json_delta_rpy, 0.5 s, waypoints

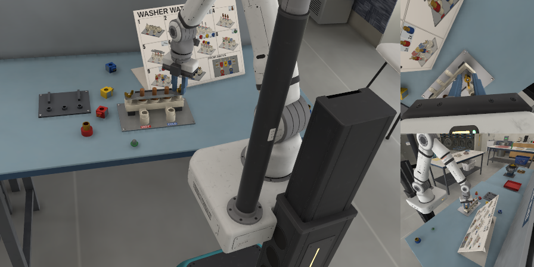R 479 119 82, 0 0 -100, -74 -67 0, 24. Base. Camera -607 564 893, 68 -34 -65, -38 -92 9

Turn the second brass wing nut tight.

{"arm": {"position": {"x": -1.0, "y": 0.3, "z": 9.6}, "rotation": {"roll": 0.0, "pitch": -0.1, "yaw": -1.4}, "grip": 0.29}, "base": {"forward": -0.2, "left": 0.0, "turn_left": 0.0}}
